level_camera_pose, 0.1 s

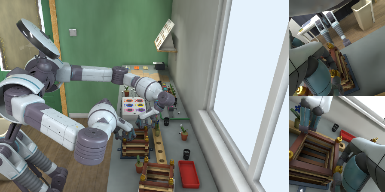R -87 858 1203, 1 100 0, 98 0 -22, 8, tips 24 37 133, 27 76 135, 9 56 78. L 36 858 1339, 0 100 0, 99 0 14, 8, tips 25 -38 132, 27 -76 135, 9 -56 78. Base. Camera 976, 1 42 91, 100 -3 0
R478715551501600500598500478008t500500500i500500500m500500500 L509714585500600500599500514008t500500500i500500500m500500500 B500500500

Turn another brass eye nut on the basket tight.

R478714551500600500599500487008t500499500m500499500 L509714585500600500598500522007t501501500m500500501
